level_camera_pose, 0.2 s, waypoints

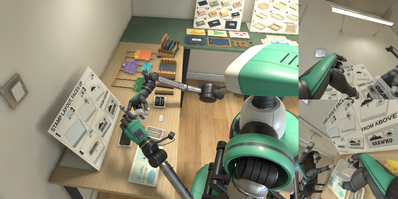R -54 757 676, 16 27 -95, -94 33 -7, 56, tips 14 12 124, 23 83 125, 6 83 125, -10 43 56, -22 42 51. L -96 683 599, -51 25 82, 39 92 -4, 72, tips 15 12 123, 15 -106 123, 7 -44 74, -10 -40 66, -21 -39 59. Base. Camera 878, 0 70 72, 100 0 0
R487689419516527405406533493056t500500500i500500500m500500500r500500500l500500500 L476671400449525582539592496072t500500500i500500500m500500500r500500500l500500500 B500500500

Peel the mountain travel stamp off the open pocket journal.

R484686420520511403407535485041t503538490i499480497m500481495 L479674401449525582539592496072t500501500
